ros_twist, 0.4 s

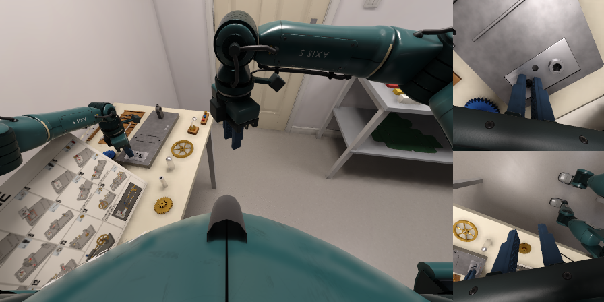R 395 -13 293, -1 1 -100, -88 -47 1, 28. L 562 402 36, 0 0 -100, -85 -53 0, 9. Base. Head 0 50. Camera 106 0 593, 64 0 -77, 0 -100 0

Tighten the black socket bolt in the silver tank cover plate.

right_twist: {linear: {x: 0.000, y: 0.000, z: 0.000}, angular: {x: 0.00, y: 0.00, z: 0.00}}
right_gripper: {position: 0.028}
left_twist: {linear: {x: 0.000, y: 0.000, z: 0.000}, angular: {x: -0.01, y: -0.02, z: -2.06}}
left_gripper: {position: 0.019}
cmd_vel: {linear: {x: 0.000, y: 0.000}, angular: {z: 0.000}}
head: {pan: 0.00, tilt: 0.00}
